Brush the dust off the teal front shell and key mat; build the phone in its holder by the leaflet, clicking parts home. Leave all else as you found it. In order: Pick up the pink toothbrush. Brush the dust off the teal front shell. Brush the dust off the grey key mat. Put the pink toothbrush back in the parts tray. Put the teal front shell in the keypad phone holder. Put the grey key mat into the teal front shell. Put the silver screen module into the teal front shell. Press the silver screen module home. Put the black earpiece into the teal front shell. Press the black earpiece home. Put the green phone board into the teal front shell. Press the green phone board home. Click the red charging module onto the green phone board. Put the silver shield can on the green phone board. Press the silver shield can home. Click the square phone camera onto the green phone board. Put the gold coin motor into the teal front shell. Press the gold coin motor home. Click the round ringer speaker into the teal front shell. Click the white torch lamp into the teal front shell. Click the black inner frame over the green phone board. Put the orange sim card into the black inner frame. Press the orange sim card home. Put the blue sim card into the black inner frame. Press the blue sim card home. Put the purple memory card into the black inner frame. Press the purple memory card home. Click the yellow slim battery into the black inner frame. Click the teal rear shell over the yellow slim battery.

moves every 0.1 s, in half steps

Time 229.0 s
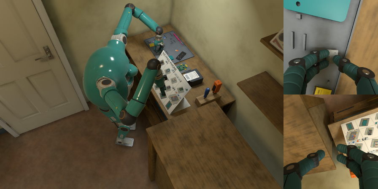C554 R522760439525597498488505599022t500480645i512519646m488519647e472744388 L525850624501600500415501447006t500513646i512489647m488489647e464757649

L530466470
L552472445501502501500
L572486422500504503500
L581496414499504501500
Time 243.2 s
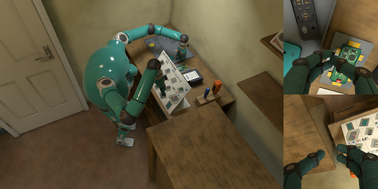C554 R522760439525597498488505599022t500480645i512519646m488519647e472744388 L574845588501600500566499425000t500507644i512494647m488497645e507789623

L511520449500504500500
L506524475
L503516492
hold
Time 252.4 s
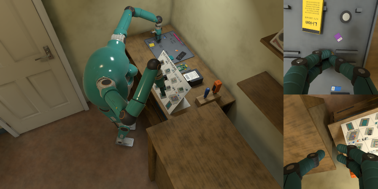C554 R522760439525597498488505599022t500480645i512519646m488519647e472744388 L526856670500600500459500591000t500505645i512493647m488495646e463764651

hold
hold
L500498500
L500492500
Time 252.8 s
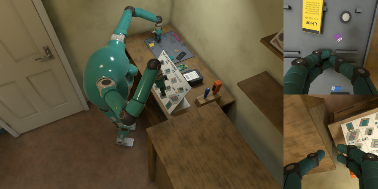C554 R522760439525597498488505599022t500480645i512519646m488519647e472744388 L526856670500600500459500591000t500504645i512492647m488496646e462764651

L500486500
L500482500
L500480500
L500480500
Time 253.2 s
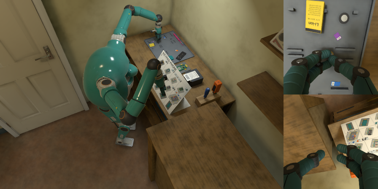C554 R522760439525597498488505599022t500480645i512519646m488519647e472744388 L526852670500600500459500591000t500504645i512492647m488496646e462761651

L501486501
L501492501
L500496500
hold
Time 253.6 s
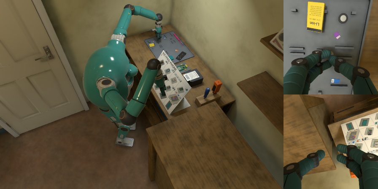C554 R522760439525597498488505599022t500480645i512519646m488519647e472744388 L526850670500600500459500591000t500504645i512492647m488496646e462759650

hold
hold
L501488499
L506476492500502500500
L514472477500516500500
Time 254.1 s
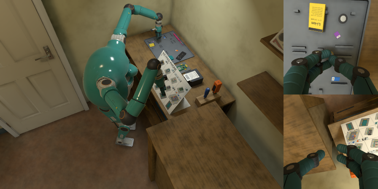C554 R522760439525597498488505599022t500480645i512519646m488519647e472744388 L527848669500600500460500592000t500504645i512492647m488496646e462758650

L523476463500536500500
L528484458500558500500
L531490455499572501500
L531496452499578501500
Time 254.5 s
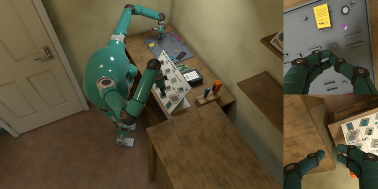C554 R522760439525597498488505599022t500480645i512519646m488519647e472744388 L532844661500600500499500600000t500504645i512492647m488496646e463759650

L531498452499580499500
L530500453499582499500
L531500452499582501500
L531502452499580501500
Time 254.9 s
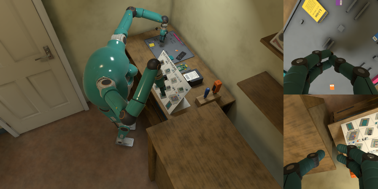C554 R522760439525597498488505599022t500480645i512519646m488519647e472744388 L539843650500600500557500582000t500504645i512492647m488496646e467766650

L531502452499580499500
L530500453499582499500
L530500453500582500500
L530500453500580500500
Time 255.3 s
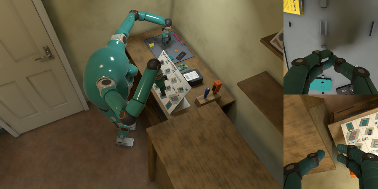C554 R522760439525597498488505599022t500480645i512519646m488519647e472744388 L545843640500600500594500534000t500504645i512492647m488496646e472772649

L531502452499580499500
L531500452499580499500
L530500453500582500500
L530500453500582500500
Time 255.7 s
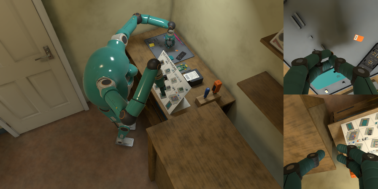C554 R522760439525597498488505599022t500480645i512519646m488519647e472744388 L552843630501600500596499474000t500504645i512492647m488496646e479778646

L530502451500580500500
L530500453500580500500
L530500453499582501500
L530500453497582500500
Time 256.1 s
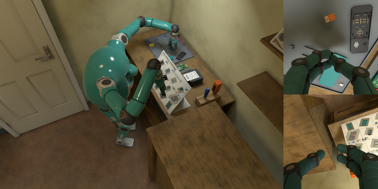C554 R522760439525597498488505599022t500480645i512519646m488519647e472744388 L558844619500600500563500423000t500504645i512492647m488496646e487783642

L531500452499580499500
L530500453501580499500
L530500453500582500500
L530500453500582500500
